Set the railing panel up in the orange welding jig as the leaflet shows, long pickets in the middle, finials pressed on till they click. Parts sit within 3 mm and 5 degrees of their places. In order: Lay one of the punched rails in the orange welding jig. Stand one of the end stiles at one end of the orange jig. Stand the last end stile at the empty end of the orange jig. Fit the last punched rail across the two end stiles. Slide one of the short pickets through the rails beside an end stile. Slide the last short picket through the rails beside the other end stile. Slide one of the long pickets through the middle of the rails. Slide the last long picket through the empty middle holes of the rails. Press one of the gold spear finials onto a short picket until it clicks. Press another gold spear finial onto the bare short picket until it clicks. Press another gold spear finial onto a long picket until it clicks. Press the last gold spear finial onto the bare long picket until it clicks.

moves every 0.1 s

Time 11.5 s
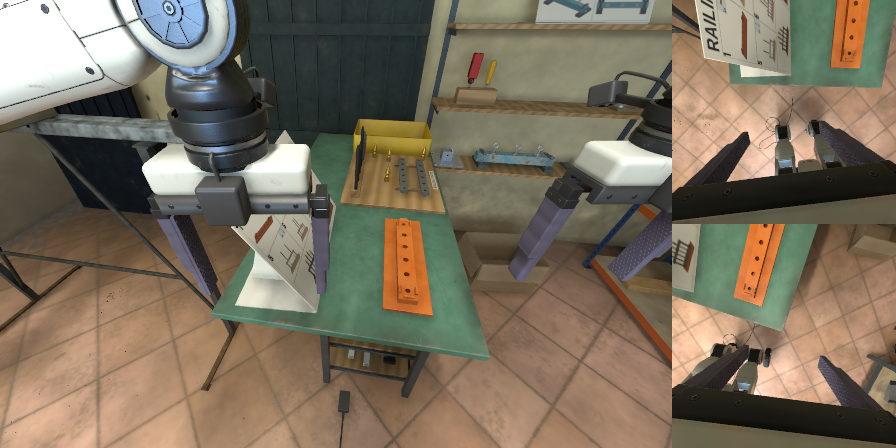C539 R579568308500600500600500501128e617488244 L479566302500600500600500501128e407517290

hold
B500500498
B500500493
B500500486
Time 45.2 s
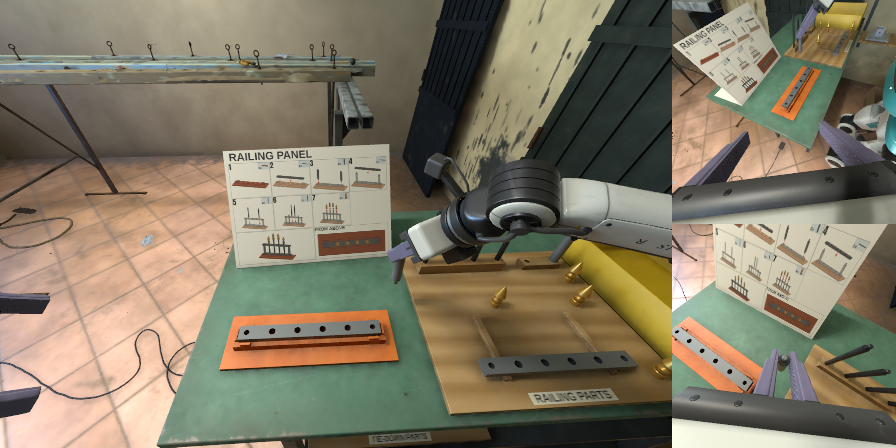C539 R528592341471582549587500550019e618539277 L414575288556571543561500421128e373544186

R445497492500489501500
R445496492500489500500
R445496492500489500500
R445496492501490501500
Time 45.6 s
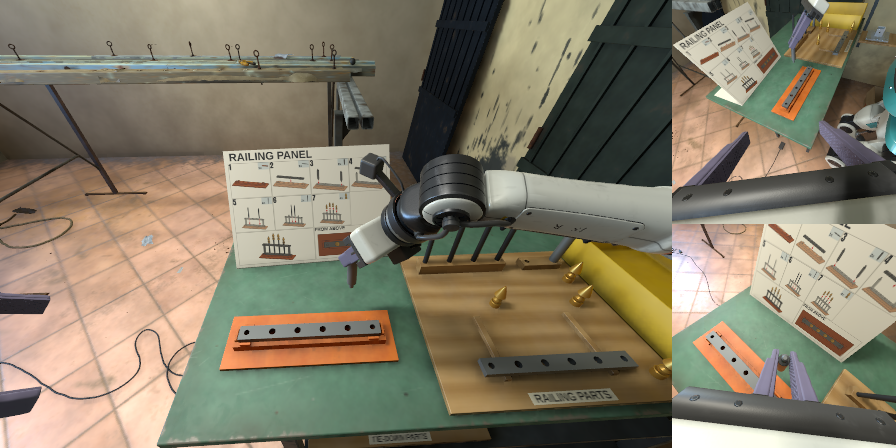C539 R504591338464582544577500563019e604539289 L414575288556571543561500421128e373544186

R445496492501490501500
R445496492500489500500
R445496491500489500500
R446496488501489501500
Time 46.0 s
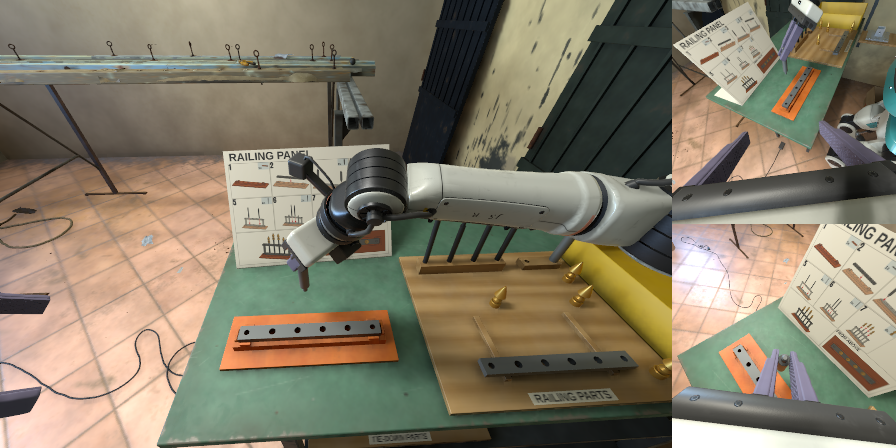C539 R480590334457582538566500575019e586538298 L414575288556571543561500421128e373544186

R448497484501489501500
R452499477500490501500
R456503470500492500500
R465511469500493500500
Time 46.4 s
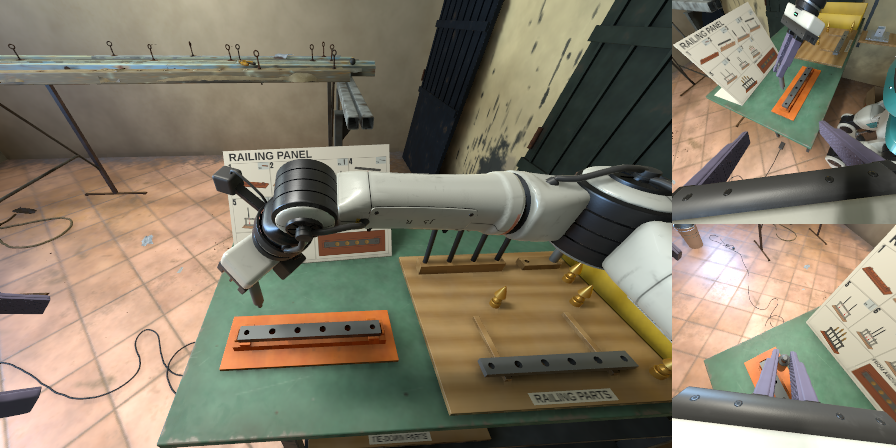C539 R460590323453582532555500583019e569538301 L414575288556571543561500421128e373544186

R474517474500494501500
R486520485
R496519494500499500500
R500511499
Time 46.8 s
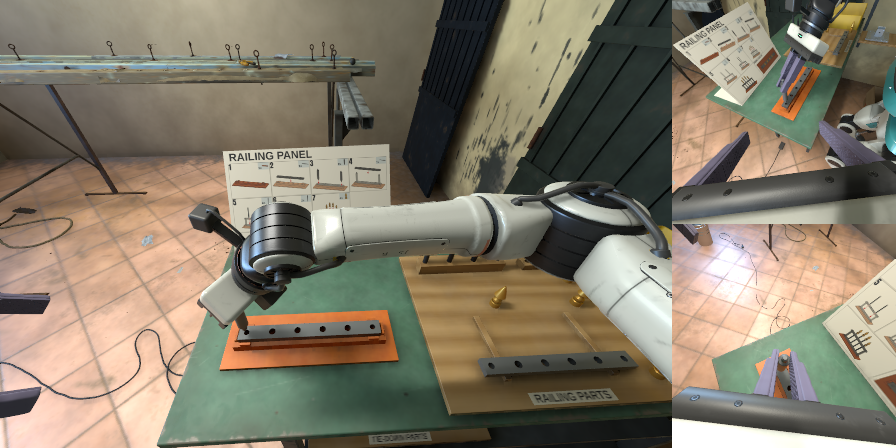C539 R454599318451582529552500586019e563543302 L414575288556571543561500421128e373544186

R500503500
hold
hold
R501502500
R501505500
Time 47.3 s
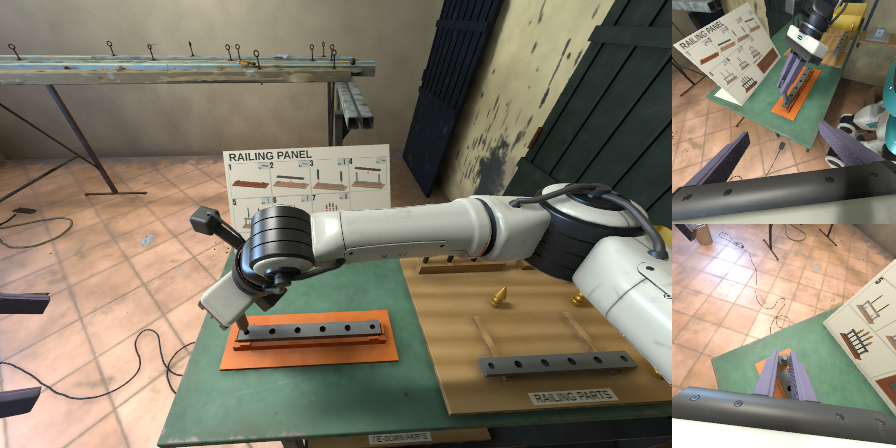C539 R454599318451582529552500586019e563543302 L414575288556571543561500421128e373544186

R501507500
R500507500
R500507500
R500507500
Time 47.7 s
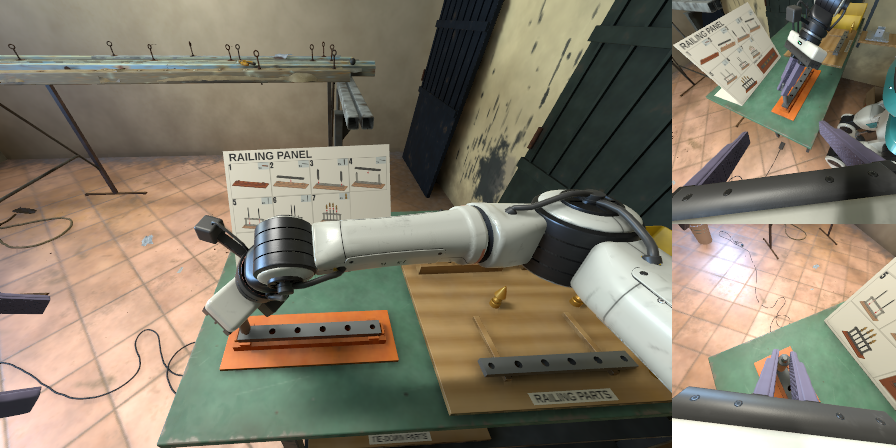C539 R455603318451582530552500586019e563545301 L414575288556571543561500421128e373544186

R500507499
R500507499
hold
hold
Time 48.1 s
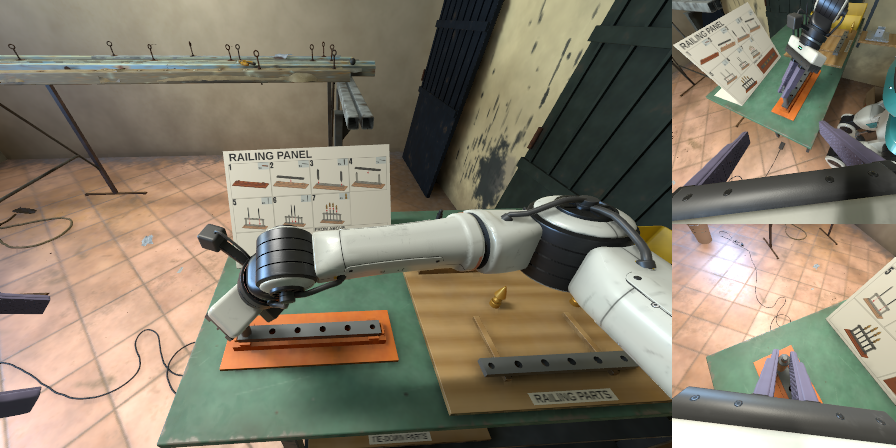C539 R454605318451582530552500586019e563547301 L414575288556571543561500421128e373544186

hold
R500501500500500500517
hold
hold
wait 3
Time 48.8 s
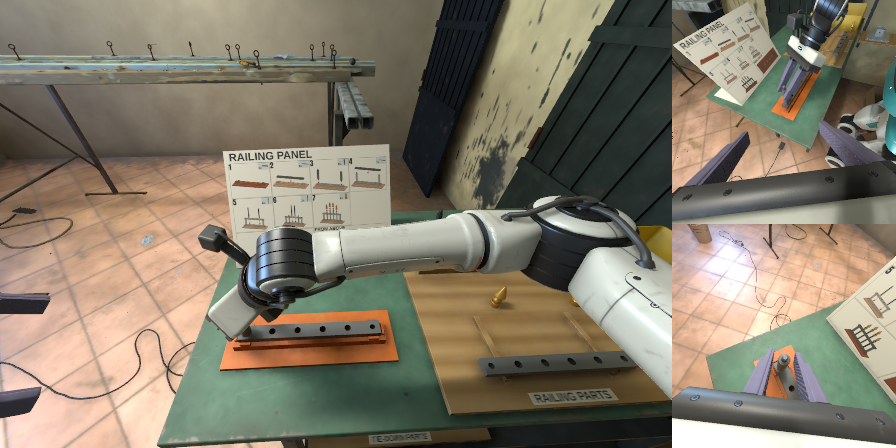C539 R454606318451582530552500586036e563547301 L414575288556571543561500421128e373544186

hold
hold
R503491499
R506482497
R510473496
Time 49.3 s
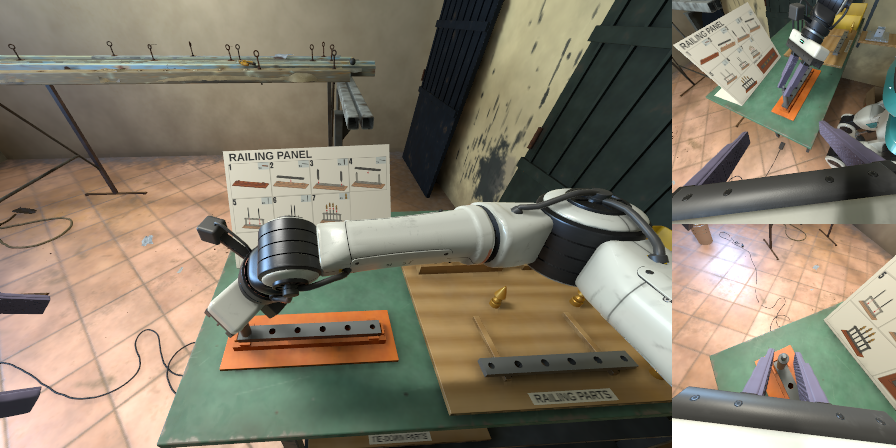C539 R456601317451582530552500586036e564545301 L414575288556571543561500421128e373544186

R516471497500501500500
R529478503500505500500
R542489509499508500504
R549497512499509499500
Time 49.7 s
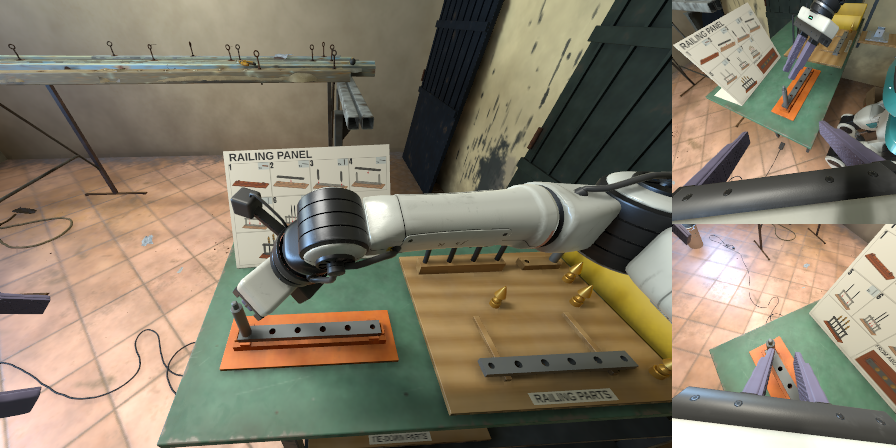C539 R471592319453582533559501581036e575539301 L414575288556571543561500421128e373544186

R551499512500510499500
R552500512500511500500
R553500512500510500500
R553500512500510499500
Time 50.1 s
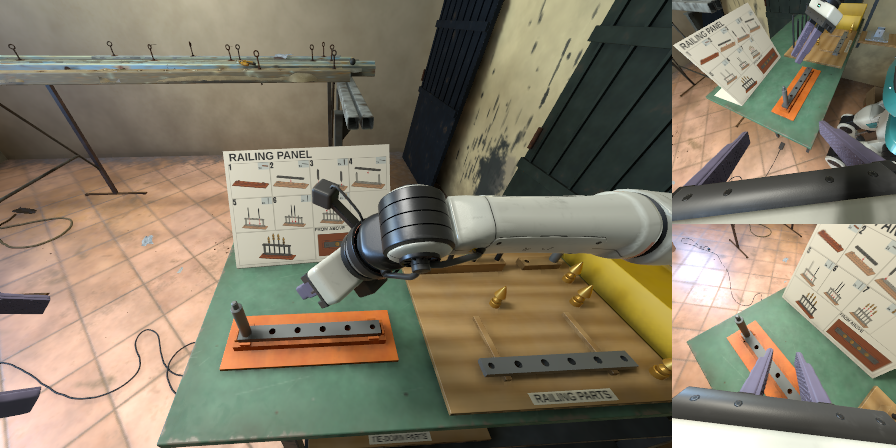C539 R493592324459582540570500571040e594539294 L414575288556571543561500421128e373544186

R552500512500510499500
R552500512500511500500
R552500511499511500500
R552499511499510499500
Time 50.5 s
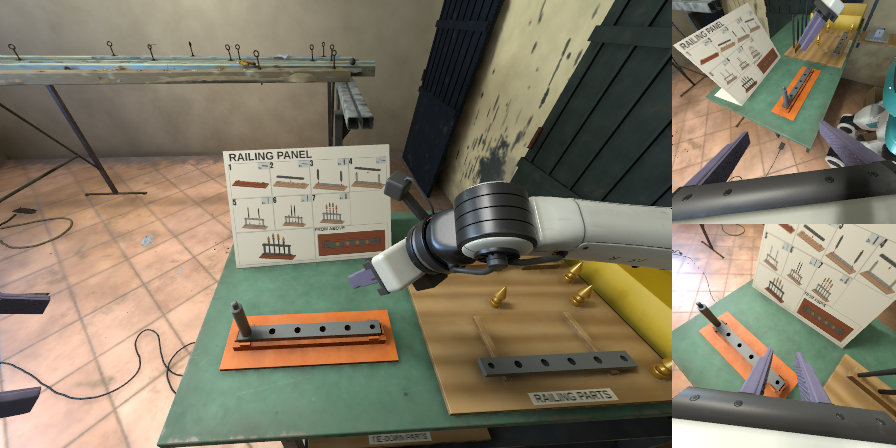C539 R516592329466582546581501559040e611539284 L414575288556571543561500421128e373544186

R552500512500510499500
R552500512500510500500
R553500511500510500500
R553500511500511499500
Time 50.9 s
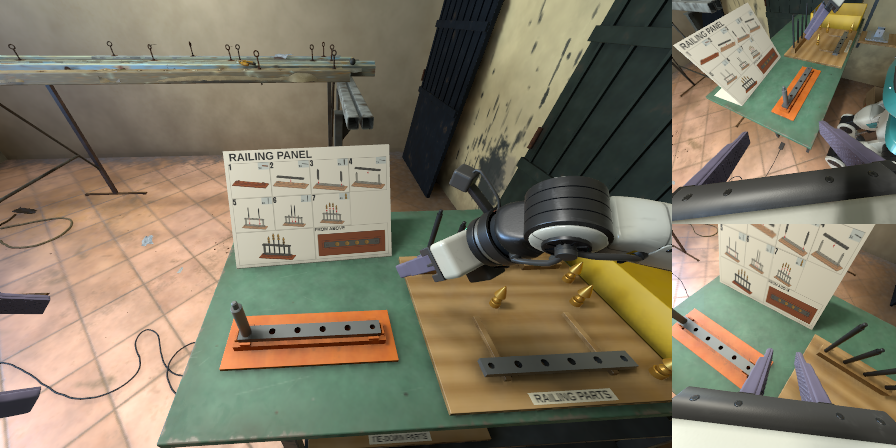C539 R539592334473582551589501546040e624540269 L414575288556571543561500421128e373544186

R553500511500511499500
R552500511500510499500e518496470
R553499511500510500500
R553499511500511500500
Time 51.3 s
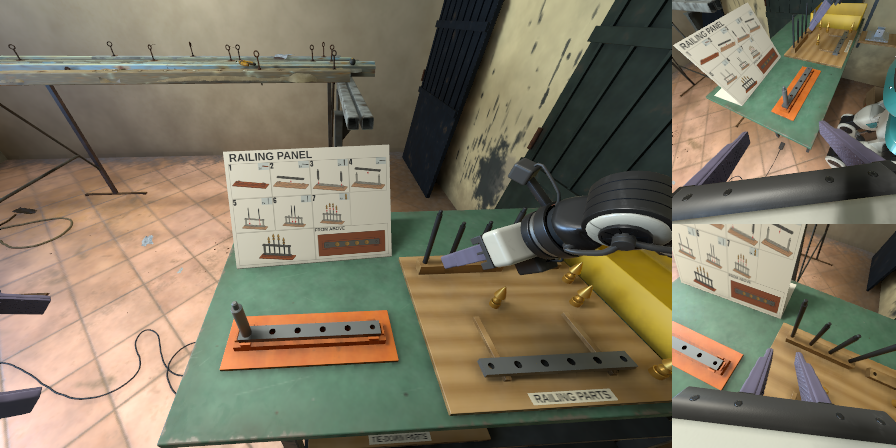C539 R562592339481582554595500532040e632539256 L414575288556571543561500421128e373544186

R553500511500511500500
R553500511500511499500
R553500511500511499500
R552499511500510500500
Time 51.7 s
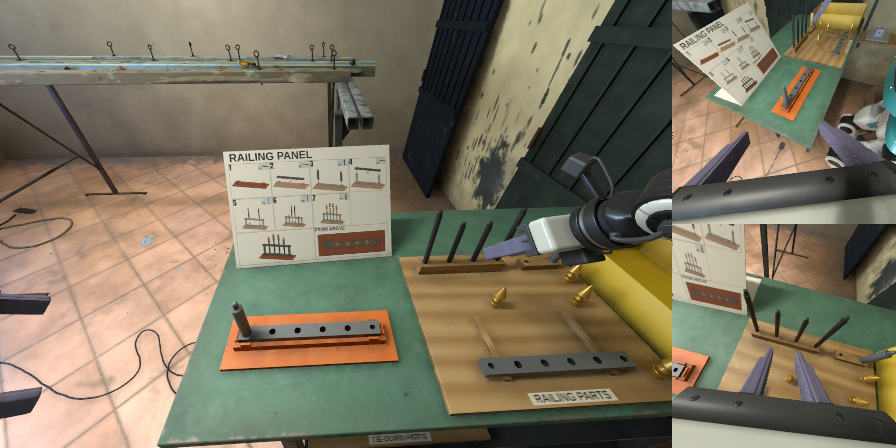C539 R585592343490582556599500516040e636539245 L414575288556571543561500421128e373544186

R553499511500510500500
R553499510500511500500
R553500511500511499500
R552500512500510499500
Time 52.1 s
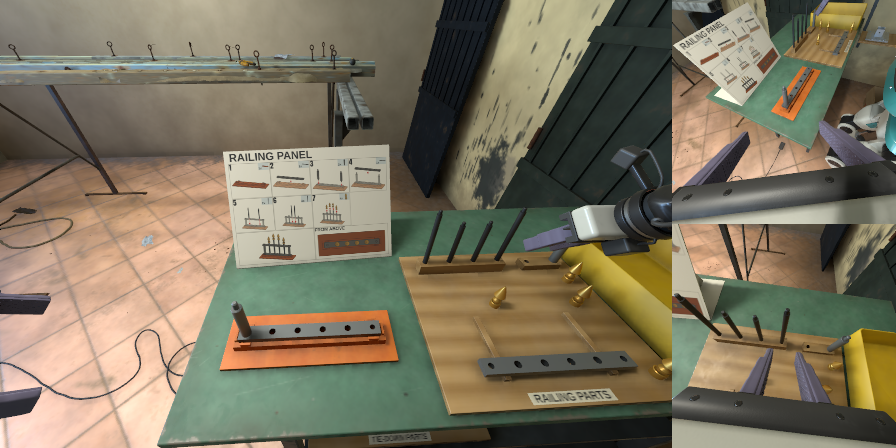C539 R608592348499582557600500501040e637539240 L414575288556571543561500421128e373544186

R552501514500510500500
R551503518501511500500
R548504522501510499500
R543505525500509499500e495499519 L500500500e500500499
